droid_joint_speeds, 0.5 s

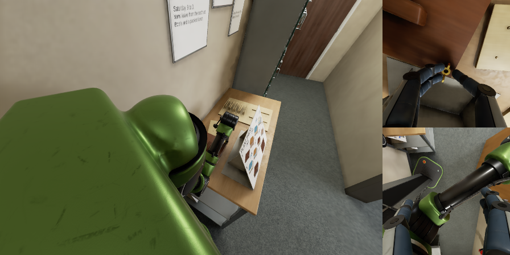R joints 23 83 133 -20 108 18, 236 -244 1355, 1 0 -100, 60 -80 1, 126, tips 0 -75 146, 12 74 147, -12 74 147. L joints 31 13 115 -8 -92 -164, 485 469 886, 1 -8 -100, 66 75 -5, 15, tips 0 19 146, 12 -11 147, -12 -14 146. Torso joints 548. Base. Head 66 46. Camera 66 74 1555, 28 64 -72, 91 -41 0

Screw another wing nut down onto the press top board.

[0.00, 0.00, 0.00, 0.00, 0.00, 0.00, 0.00, 0.000, 0.000, 0.000, 0.000, 0.000, 0.000, 0.000, 0.000, 0.000, -0.06, -0.09, 0.12, 0.03, 0.02, 0.10, 0.66, 0.000, 0.015, 0.000, 0.000, -0.027, 0.000, 0.000, -0.022, 0.000, 0.000, 0.000, 0.000, 0.000, 0.00, 0.00]
